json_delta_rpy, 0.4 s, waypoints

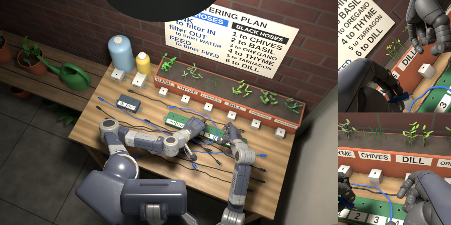R 532 34 986, -12 59 -80, 99 17 -3, 26, tips 16 19 106, 16 75 108, 7 43 74, -10 40 66, -21 39 59. L 506 126 988, 51 4 -86, -85 21 -49, 6, tips 15 -36 124, 23 -58 125, 6 -57 125, -10 -42 56, -22 -42 51. Base. Camera -24 -114 2372, 33 27 -91, 61 -79 -2

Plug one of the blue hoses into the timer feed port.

{"right": {"position": {"x": 22.9, "y": -23.9, "z": -10.7}, "rotation": {"roll": 9.8, "pitch": -9.7, "yaw": 3.0}, "thumb": {"thumb_x": -0.1, "thumb_y": 0.0, "thumb_z": 0.0}, "index": {"index_x": -0.1, "index_y": -0.3, "index_z": -0.8}, "middle": {"middle_x": 0.0, "middle_y": 0.1, "middle_z": -0.3}, "ring": {"ring_x": -0.1, "ring_y": 0.0, "ring_z": -0.1}, "little": {"little_x": 0.4, "little_y": 0.0, "little_z": 0.0}}, "left": {"position": {"x": 6.9, "y": 51.2, "z": -8.4}, "rotation": {"roll": 25.6, "pitch": 2.5, "yaw": 0.0}, "grip": 0.00, "thumb": {"thumb_x": 2.1, "thumb_y": -19.2, "thumb_z": -7.3}, "index": {"index_x": -1.2, "index_y": 9.3, "index_z": -3.3}, "middle": {"middle_x": 0.1, "middle_y": 9.4, "middle_z": -4.1}, "ring": {"ring_x": -0.2, "ring_y": -0.2, "ring_z": -0.2}, "little": {"little_x": 0.4, "little_y": 0.0, "little_z": -0.1}}, "base": {"forward": -0.1, "left": -0.2, "turn_left": 0.0}}
